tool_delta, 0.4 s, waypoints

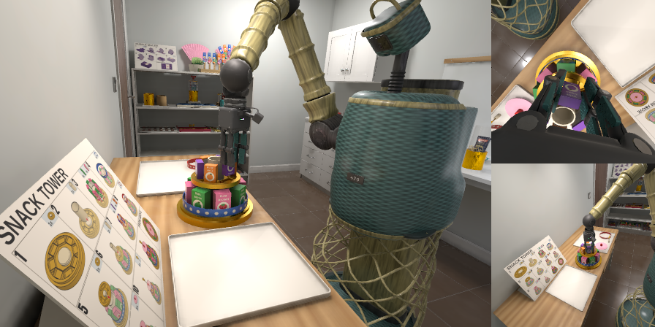R -26 208 750, 0 100 0, -66 0 -75, 35. Camera 400, 1 29 96, 100 -5 0

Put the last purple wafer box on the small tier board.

R501501523500500501498
